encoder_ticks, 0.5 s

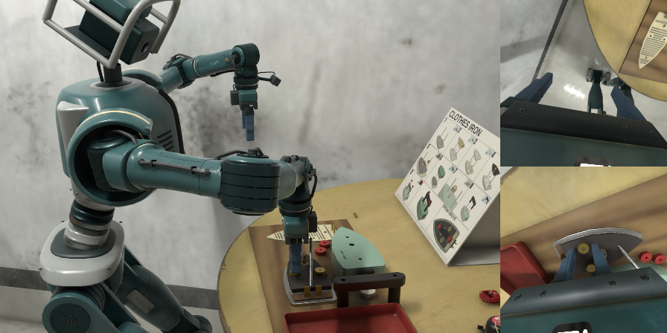R joints 98 47 -112 118 87 -73 -104, 387 -178 850, 0 0 -100, 9 100 0, 31. L joints 96 73 -77 126 -77 105 -126, 341 297 1009, 0 1 -100, 0 -100 -1, 110. Torso joints 347. Base. Camera 203 -1235 1467, 9 93 -35, 99 -10 -4
3160,2581,776,3393,3039,1213,866,31,3143,2881,1173,3481,1170,3238,619,110,347,0,0,2048

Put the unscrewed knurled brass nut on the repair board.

3148,2584,788,3392,3034,1206,1320,31,3142,2882,1172,3481,1169,3237,619,110,348,0,0,2048
